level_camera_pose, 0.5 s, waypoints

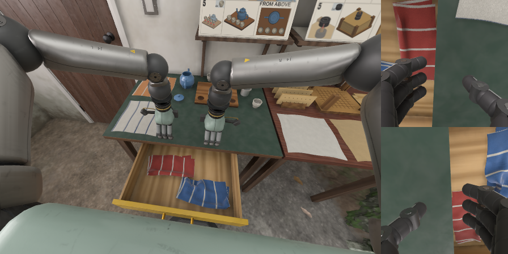R 94 514 356, 0 100 -1, -12 -1 -99, 48, tips 0 -34 145, 23 32 146, 0 32 147, -23 32 147. L -103 511 387, 0 100 0, 13 0 99, 48, tips 0 33 145, 23 -32 147, 0 -32 147, -23 -32 147. Base. Camera 1374, 0 78 62, 100 0 0
R524629339500600499488499401048t500500500i500500500m500500500r500500500 L474628347500600500513500599048t500500500i500500500m500500500r500500500 B500500500

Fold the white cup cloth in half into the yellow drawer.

R513628377500600497488497401048t500499500 L461628385500600498513502599048m500499500
